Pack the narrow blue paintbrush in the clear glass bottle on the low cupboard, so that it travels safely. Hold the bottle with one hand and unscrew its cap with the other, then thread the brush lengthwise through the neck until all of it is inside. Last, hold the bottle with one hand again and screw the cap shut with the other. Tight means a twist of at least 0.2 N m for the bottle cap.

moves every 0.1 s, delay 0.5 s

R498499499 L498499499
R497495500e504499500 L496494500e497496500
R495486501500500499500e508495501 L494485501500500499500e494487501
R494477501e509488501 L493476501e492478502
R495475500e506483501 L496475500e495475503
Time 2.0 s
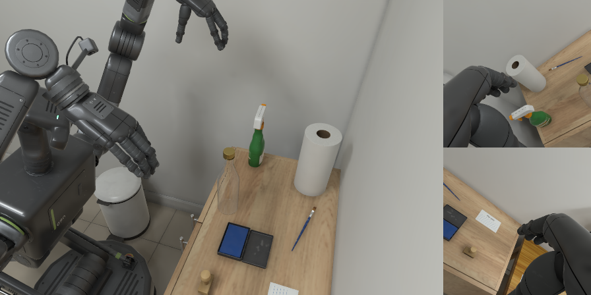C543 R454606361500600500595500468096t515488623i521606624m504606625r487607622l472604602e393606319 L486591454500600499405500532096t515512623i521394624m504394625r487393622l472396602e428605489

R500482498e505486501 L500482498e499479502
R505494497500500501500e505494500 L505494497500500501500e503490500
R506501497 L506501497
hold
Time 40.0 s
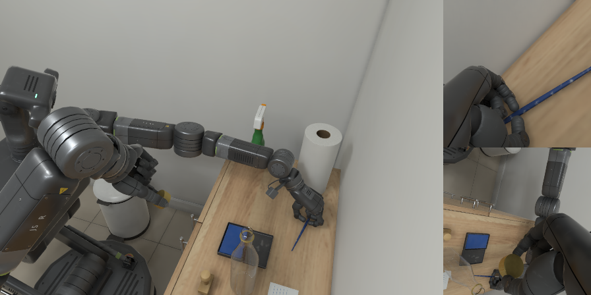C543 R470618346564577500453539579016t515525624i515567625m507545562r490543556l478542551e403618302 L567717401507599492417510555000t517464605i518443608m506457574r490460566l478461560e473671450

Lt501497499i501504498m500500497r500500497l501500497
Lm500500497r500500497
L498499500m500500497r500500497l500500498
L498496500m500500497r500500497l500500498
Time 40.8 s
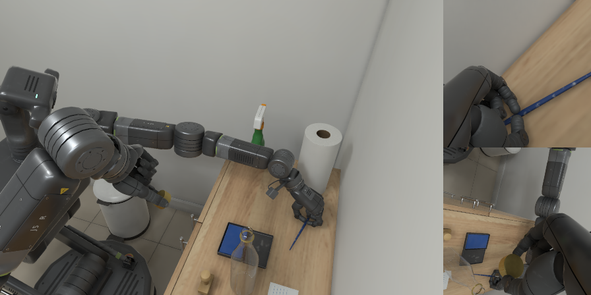C543 R470618346564577500453539579016t515525624i515567625m507545562r490543556l478542551e402618302 L567717401507599492417510555000t517463605i519446607m506457570r490460563l479461556e473671450

L498483501t500497499m500499499r500499499l500499499
L498481500
L498483500
hold
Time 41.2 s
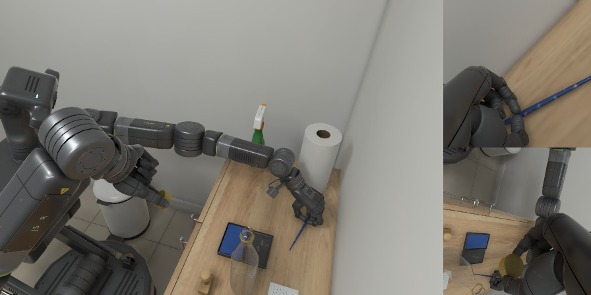C543 R470618346564577500453539579016t515525624i515567625m507545562r490543556l478542551e402618302 L567715400506599492417510555000t518463605i519446608m507457566r490460559l479460554e473669451

hold
hold
hold
hold
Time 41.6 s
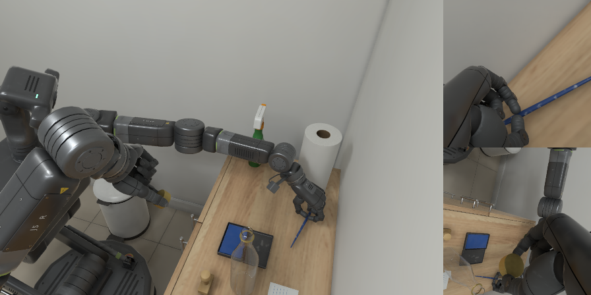C543 R470617347564577500453539579015t515526624i515567625m507545562r490543556l478542551e402618302 L567710401507599492417510555000t518463605i519446608m507456565r490459558l478459553e473667451

L497499501
hold
L497499501
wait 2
L497497500500501499500
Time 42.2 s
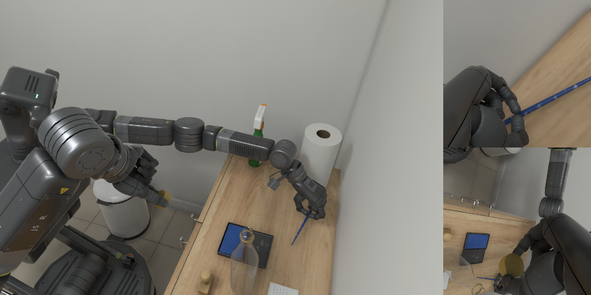C543 R470618346564577500453539579015t515526624i515567625m507545562r490543556l478542551e402618302 L567708401506599492417510555000t518463605i519446608m507456565r490458558l478459552e473666451

L490490498501503496500e501497521
L482484496502504493500
L476479496503506491500
L475477495503507491500
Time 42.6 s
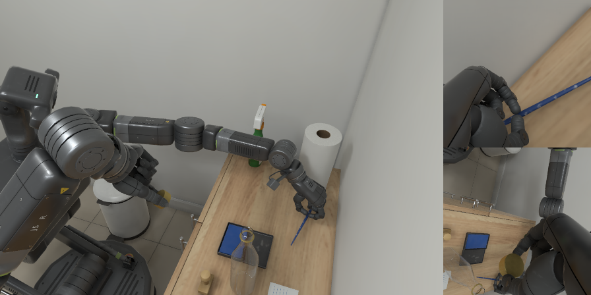C543 R470618347564577500453539579015t515526624i515567625m507545562r490543556l478542551e402618302 L567708401507599492417510555000t518463605i519446608m507456565r490458558l478459552e474666452

L470471492503509488500
L461464490504511484500
L454458489506513481500
L452456489506513481500
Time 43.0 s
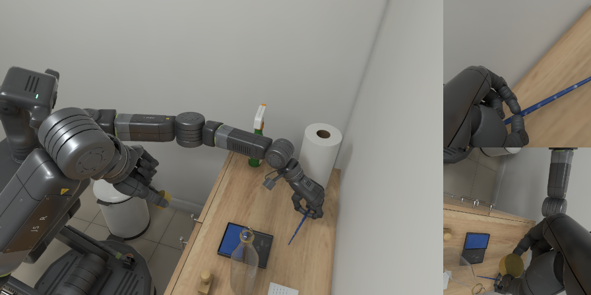C543 R470618346564577500453539579015t515526624i515567625m507545562r490543556l478542551e402618302 L564705400511599493419513558000t518463605i519446608m507456565r490458558l478459552e474665459

L453457487506514481500e492484523
L455457486506514480500e492484519
L457455484507515479500
L458455483507515478500
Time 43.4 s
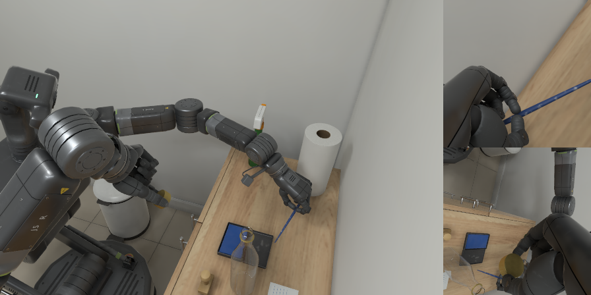C543 R470618346564577500453539579015t515526624i515567625m507545562r490543556l478542551e402618302 L554695398526596496429522567000t518463605i519446608m507456565r490458558l478459552e472663475

L462455480507515478500
L466456478507515478500
L471456475507515478500
L476459473507516478500e500482492
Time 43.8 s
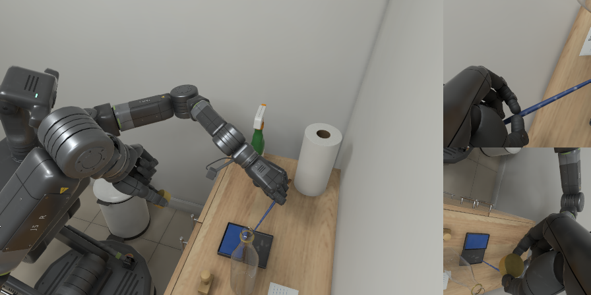C543 R470617347564577500453539579015t515526624i515567625m507545562r490543556l478542551e402618302 L537678393550586496450533580000t518463605i519446608m507456565r490458558l478459552e468657486

L481459470507516477500
L486461470507515477500
L490461467507515477500
L494462465507516477500
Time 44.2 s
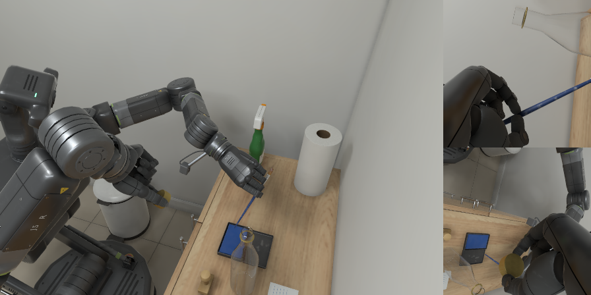C543 R470618347564577500453539579015t515526624i515567625m507545562r490543556l478542551e402618302 L523661386572568491477536590000t518463605i519446608m507456565r490458558l478459552e467652488

L496463464507516477500
L497464464507516477500
L498464464507515477500e495471476
Re499498501 L498463465507515477500
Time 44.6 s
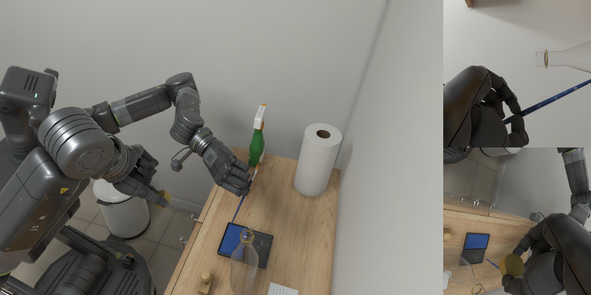C543 R470618347564577500453539579015t515526624i515567625m507545562r490543556l478542551e402618302 L516644375587545480506530595000t518463605i519446608m507456565r490458558l478459552e467645484

L498473476505511484500
L498484489502506492500
hold
hold
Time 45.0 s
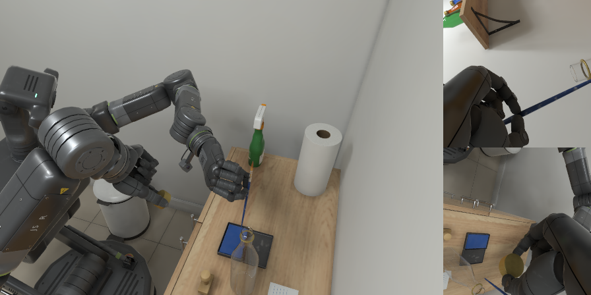C543 R470618346564577500453539579015t515526624i515567625m507545562r490543556l478542551e402618302 L514628359591518462536512592000t518463605i519446608m507456565r490458558l478459552e467635473

hold
hold
L494501501500500501500
L490502502501500502500
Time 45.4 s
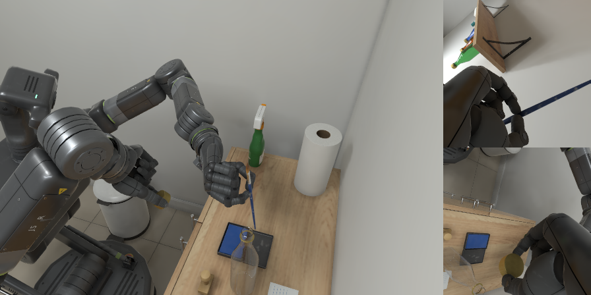C543 R469617346564577500453539579015t515526624i515567625m507545562r490543556l478542551e402617302 L514619350588504452548500588000t517463605i519446608m507456565r490458558l478459552e464626469

L488504503501500503500
L489505503501500503500
L492510502
L496514501
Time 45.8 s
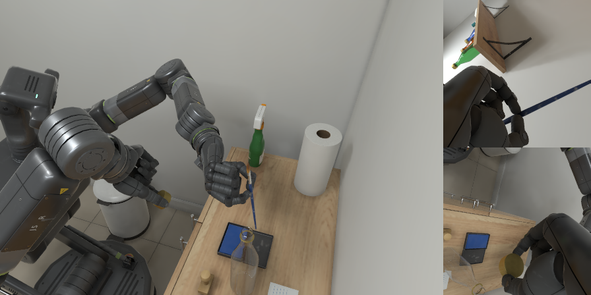C543 R470618346564577500453539579015t515526624i515567625m507545562r490543556l478542551e402617302 L514619350587504452548500587000t517463605i519446608m507456565r490458558l478459552e464627469

L499519501500500501500
L501520500500500502500
L502526500501500503500
L503529499501500504500
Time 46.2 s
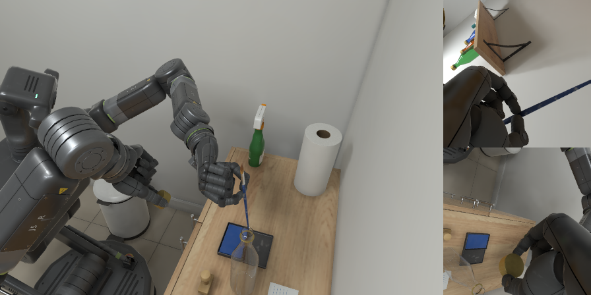C543 R470618346564577500453539579015t515526624i515567625m507545562r490543556l478542551e402617302 L511621351587507452548501587000t517463605i519446608m507456565r490458558l478459552e464627470

Rt501513497i503485496 L503533499502500504500
L504532499502500504500
L504533499502500505500
L504531499501500505500
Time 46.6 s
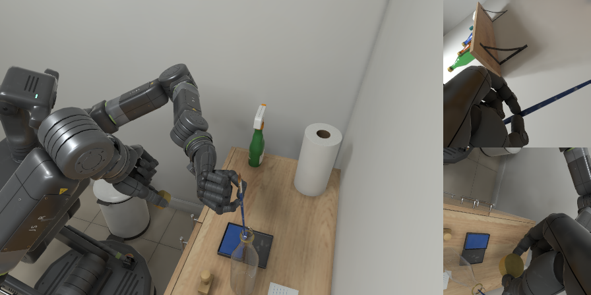C543 R470618346564577500453539579015t515526624i515567625m507545562r490543556l478542551e402617302 L510628351587509452549501587000t517463605i519446608m507456565r490458558l478459552e466632471

L502520499
hold
hold
hold
